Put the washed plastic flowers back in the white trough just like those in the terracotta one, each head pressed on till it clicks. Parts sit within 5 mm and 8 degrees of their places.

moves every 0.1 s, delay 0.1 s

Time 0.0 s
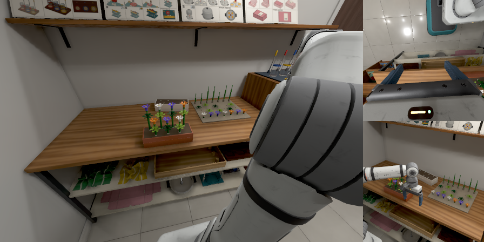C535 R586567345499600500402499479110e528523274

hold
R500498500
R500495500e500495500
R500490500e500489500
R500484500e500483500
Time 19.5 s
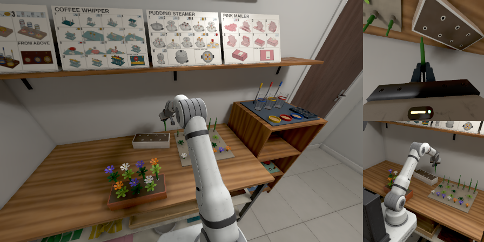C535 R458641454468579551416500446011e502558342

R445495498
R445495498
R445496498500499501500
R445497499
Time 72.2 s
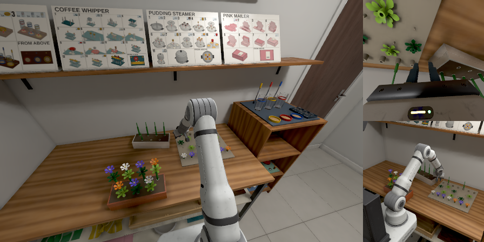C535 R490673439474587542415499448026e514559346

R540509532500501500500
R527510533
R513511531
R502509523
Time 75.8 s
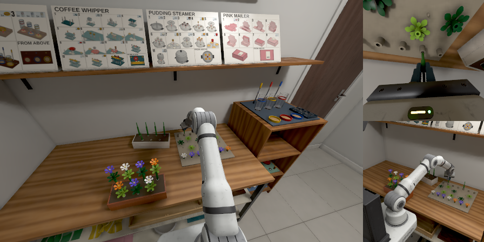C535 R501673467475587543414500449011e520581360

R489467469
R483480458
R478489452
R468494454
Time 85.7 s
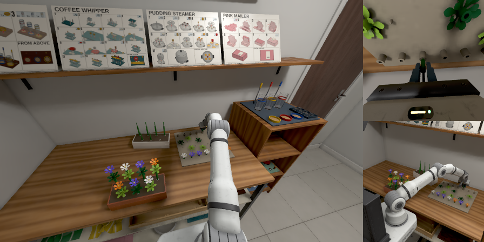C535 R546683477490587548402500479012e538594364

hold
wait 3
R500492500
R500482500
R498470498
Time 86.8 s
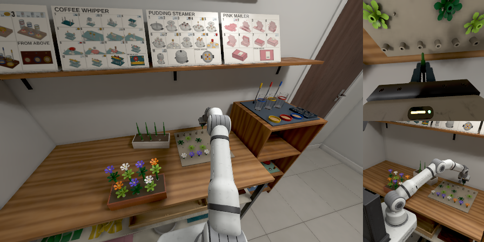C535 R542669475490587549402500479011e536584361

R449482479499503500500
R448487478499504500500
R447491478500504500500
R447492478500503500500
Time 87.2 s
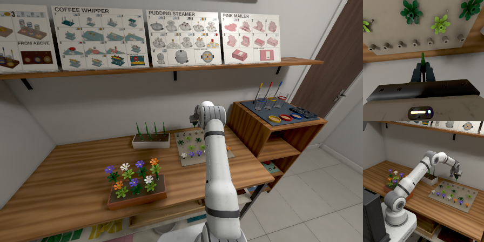C535 R524661468492587549402500482011e525570354

R446493478500503500500
R446494478500504500500
R446494477500504501500
R447494477499504501500
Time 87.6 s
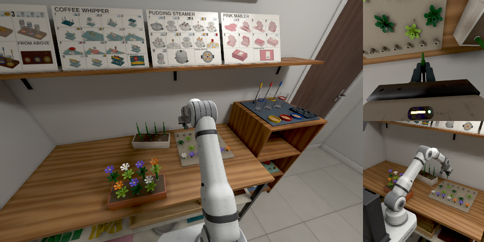C535 R499658458495587550401501489011e513562348

R447494478499504500500
R446496478500504500500
R446498478500504500500
R447502477500503501500
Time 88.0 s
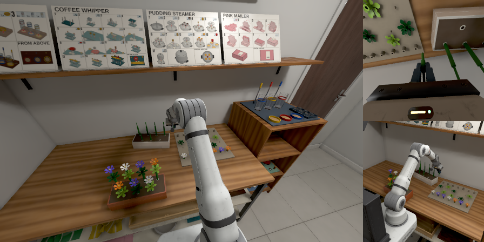C535 R477656449498587549400501494011e502558342

R448506478500502501500
R455513481500502500500
R465518486
R481518492
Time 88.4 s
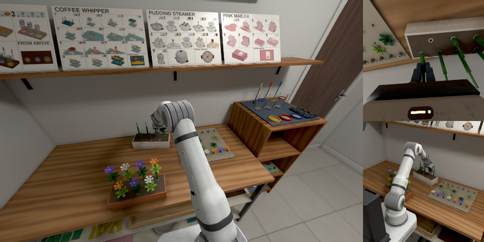C535 R456658440500587550400500498011e490559339

R493513497
R499507499
R499504500
hold
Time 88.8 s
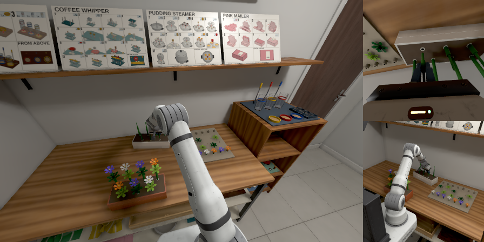C535 R450664438500587550400501499011e487562339

R500501500
hold
hold
R500501500
R501503500
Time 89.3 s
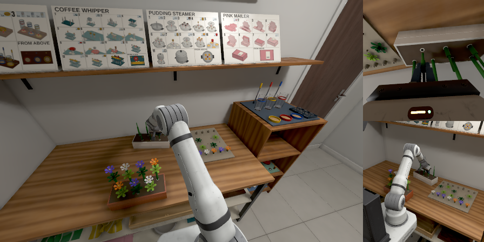C535 R450665438500587550400500499011e487562340

R501504500
R501505500500500501500
R500505500
R500506500
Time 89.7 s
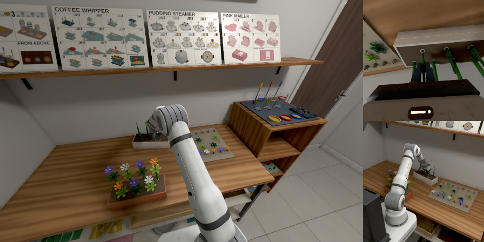C535 R451666438499587550400500499011e487563340

R500506501
R500505501
R500504500
R500505500
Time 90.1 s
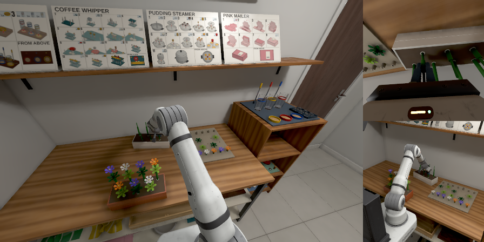C535 R451669438499587549400500499011e486564341

hold
hold
R500500500
hold
hold
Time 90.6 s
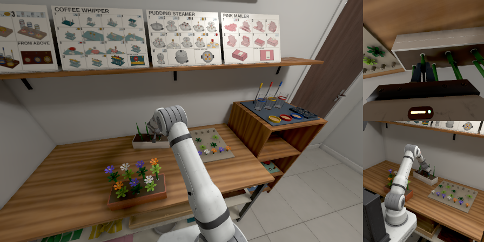C535 R450670438499587549400500499011e486565342

R500503500
R500506500
R500510500
R500512500
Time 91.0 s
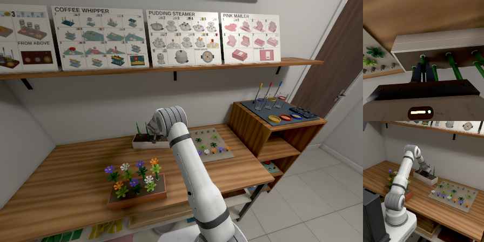C535 R450671438499587550400500499011e486566342

R500511500
R500506500500500500516
R500503500
hold
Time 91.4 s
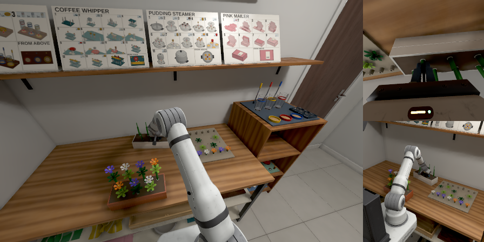C535 R450675438499587550400500499014e485568343

hold
hold
hold
hold
R500493498
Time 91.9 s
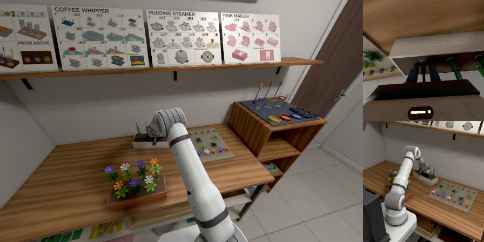C535 R450676438499587549400500499027e485568343

R501484495
R501470490
R500459487500499500500
R501451484500496500500
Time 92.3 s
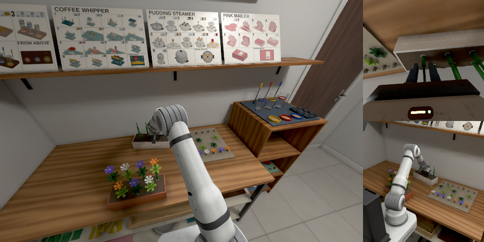C535 R451668435499587550400500499027e486564340

R502449483500494500500
R504448483500492500500
R505450482499491500500
R509455483499492500500
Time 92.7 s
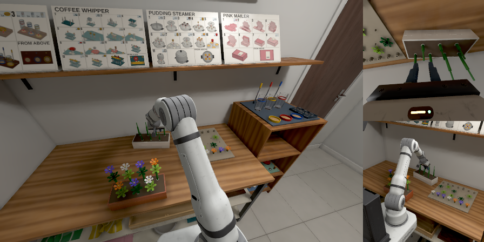C535 R452646428494587549401499489027e492550330

R513463485500492500500
R520479488500492499500
R528494493500493499500
R538506501499492500500
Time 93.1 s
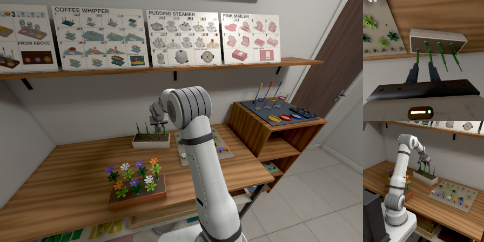C535 R458634423489587548403500477027e499540320

R546512509500489500500
R549514517500488500500
R548514521500488500500
R545513525500488500500
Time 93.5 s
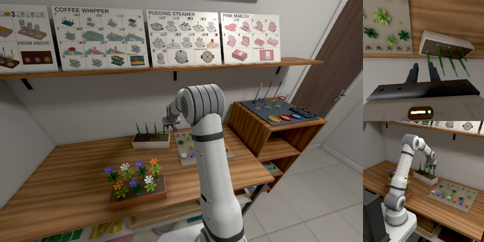C535 R477638427481587546407499463027e508539322

R544514526500487499500
R543514528500487499500
R542515529500488499500
R539519530501489500500
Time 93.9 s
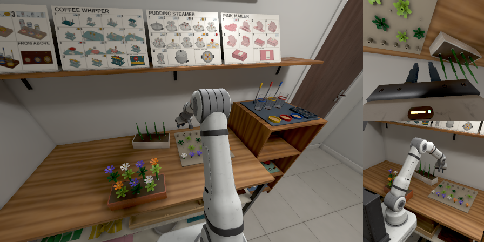C535 R495644438474587542415499447027e517545332

R535526528501489500500
R528536524500490500500
R521544520500491500500
R513549515501492500500
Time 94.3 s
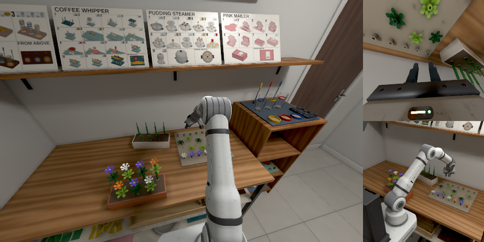C535 R508657449467587537424499435027e525557345

R507550511501493500500
R502546507501495500500
R499539505500497500500
R499526502
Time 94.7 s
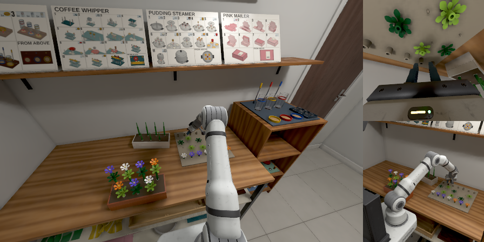C535 R511677453464587534431500428027e528572355

R499515501
R499507500
hold
R500501500
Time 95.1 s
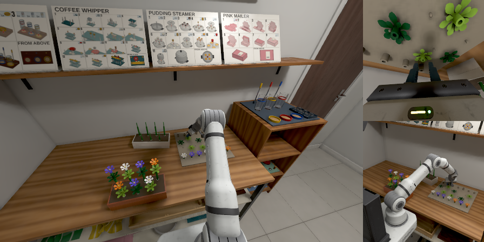C535 R511683454464587534431499428027e528577358

hold
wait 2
R499502501
R498506502501500499500
R497510502
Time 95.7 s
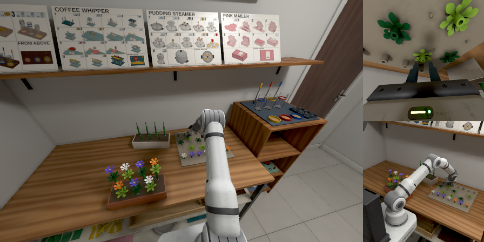C535 R511683454464587534431499428027e528578359

R497512502
R499511501
R500507501
R500502500
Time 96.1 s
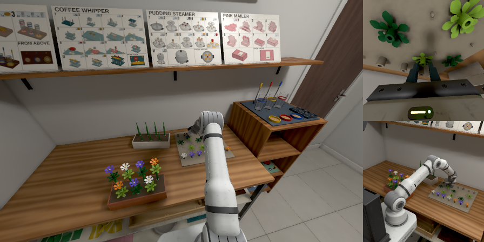C535 R510688455464587535431501428027e527581360

hold
R500500499500500500474
hold
hold
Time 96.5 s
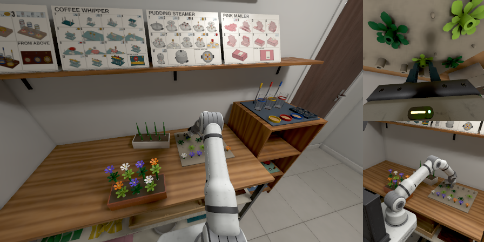C535 R510689455464587535431501428025e527581360

hold
hold
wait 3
R500493500
R500483500
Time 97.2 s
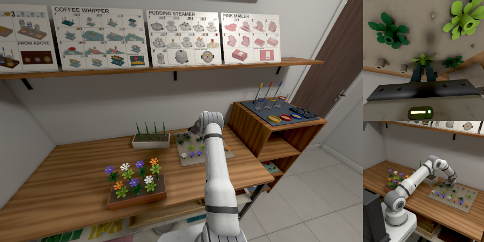C535 R510689455464587535431501428012e527581360

R499468499
R496457496500501500500
R490453492500502500500
R483455487499502500500
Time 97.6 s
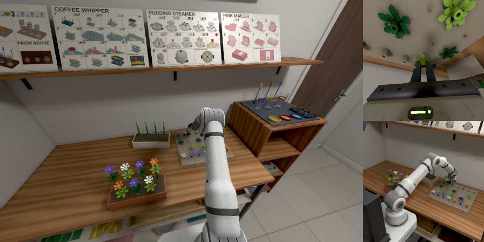C535 R509677454465587535431501428012e527574357

R473466481499502500500
R464477476500503500500
R456485477500504500500
R451485481500504500500
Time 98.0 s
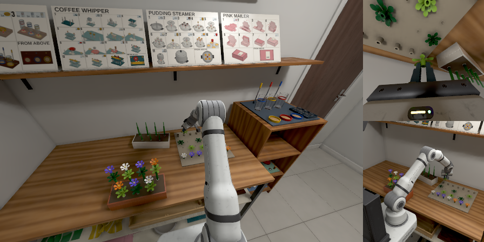C535 R499663447466587536428501431012e521561348

R449486485500504500500
R448486488500504500500
R447486490500504500500
R447485493500504500500
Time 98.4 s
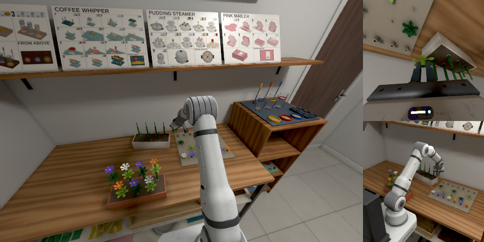C535 R478657441469587538424501435012e510555341

R447485494500504500500
R447485495500504500500
R446486497500504500500
R446486498500504501500
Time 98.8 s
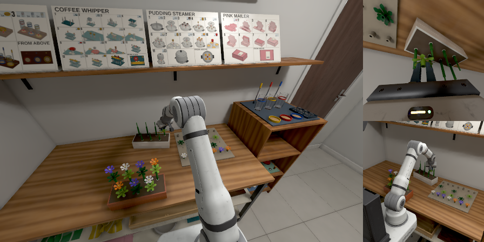C535 R456651438471587540420501440012e499554338

R446486498500504501500
R447488498501504500500
R447492498501503500500
R448498499500502500500
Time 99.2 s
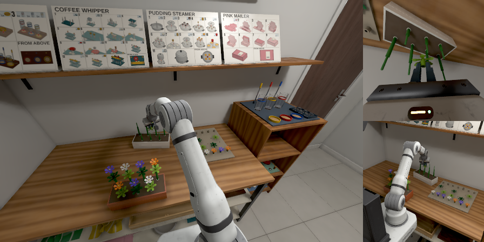C535 R433645437474587542417501445012e488558337

R458508499
R470517499500501500500
R485517500
R494511500
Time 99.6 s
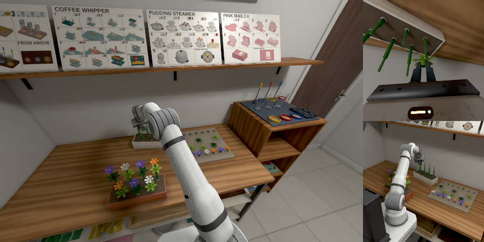C535 R415648437475587542415502447012e478567338

R500506500
R500504499
R500503500
hold
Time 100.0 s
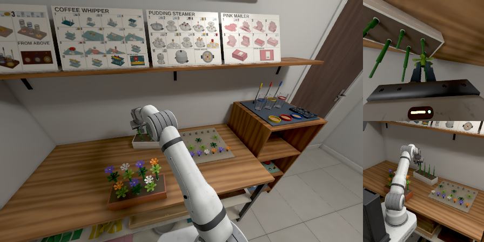C535 R414652437475587542415502447012e477569339

hold
hold
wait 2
R501501499500501501500
R501503499499502502500
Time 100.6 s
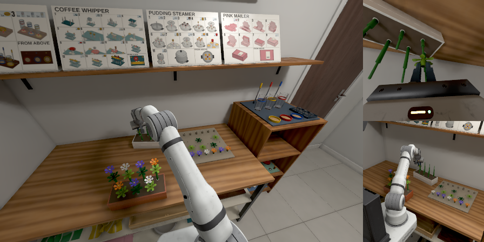C535 R414652437475587542415502447012e477569339

R500505500
R500505500
R500505500500500501500
R500504499
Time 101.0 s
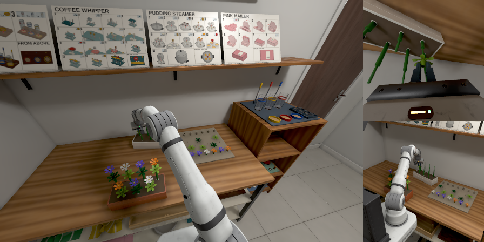C535 R414654437474587542414500449012e477570339

hold
hold
hold
hold
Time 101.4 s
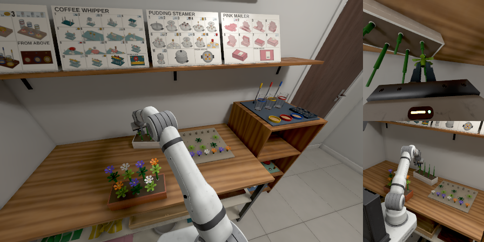C535 R414655437474587542414499449012e477570340

R501503500
R500508500
R500513500
R500516500
R500518500
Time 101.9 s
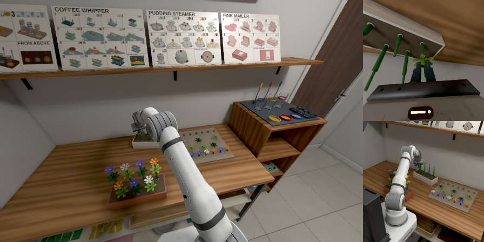C535 R414658437474587542414499449012e477571340

R500516500
R500512500
R500507499500500500514
R500504500
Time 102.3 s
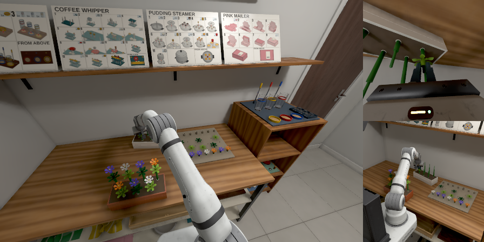C535 R414665437474587542414499449012e476574342

R500501500
hold
hold
hold
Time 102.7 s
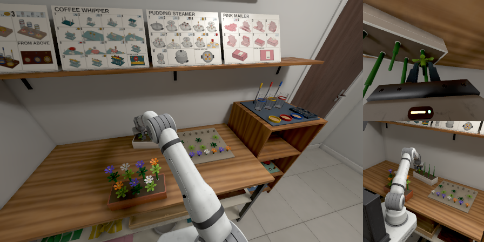C535 R414666437474587542414499449026e476574342

hold
hold
R503494496
R506486491
R513475483
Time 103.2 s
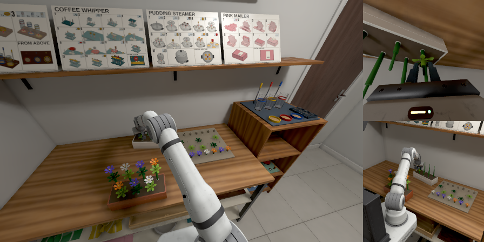C535 R414665436474587542414499449026e476573341

R520468476
R531470474
R540478476
R549492483
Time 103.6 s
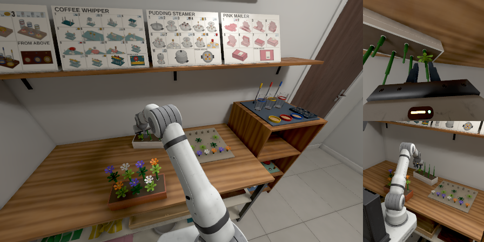C535 R422654428473587542414499449026e482559334

R554502490500499499500
R556509496
R556510501
R556510505
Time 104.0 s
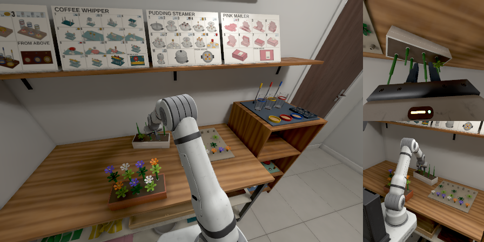C535 R444653423473587542415499448026e494549329

R555510508
R555511509500499500500
R555511511
R555511512500499499500
